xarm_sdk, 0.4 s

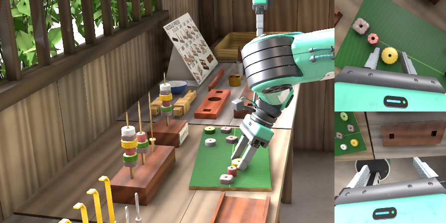R 471 -382 310, 0 0 -100, 0 -100 0, 110. L 528 77 31, 47 16 -87, 31 -95 0, 51. Camera 476 1330 608, 18 -93 -32, -98 -17 -6
right.set_servo_cartesian([471.5, -381.5, 309.5, 180.0, 0.1, 0.0])
right.set_gripper_position(850)
left.set_servo_cartesian([528.3, 77.4, 31.1, -179.8, -29.7, 18.2])
left.set_gripper_position(398)

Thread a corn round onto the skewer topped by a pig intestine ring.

left.set_servo_cartesian([528.3, 78.0, 31.4, -179.6, -29.7, 18.1])
left.set_gripper_position(352)
